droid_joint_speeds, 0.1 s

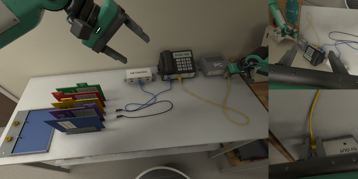R joints 68 60 -87 86 -112 56 -147, 669 -438 34, 34 -1 -94, 0 100 -1, 14. L joints 102 58 -81 118 126 -64 61, 483 123 416, 1 -70 -71, -1 71 -70, 79. Torso joints 613. Base. Camera 178 134 643, 59 -1 -80, -8 -100 -5

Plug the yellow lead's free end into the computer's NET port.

[0.00, 0.01, 0.00, 0.01, 0.00, 0.00, 0.00, 1.00, 0.00, 0.00, 0.00, 0.00, 0.00, 0.00, 0.00, 0.28, 0.000, 0.000, 0.000, 0.00]
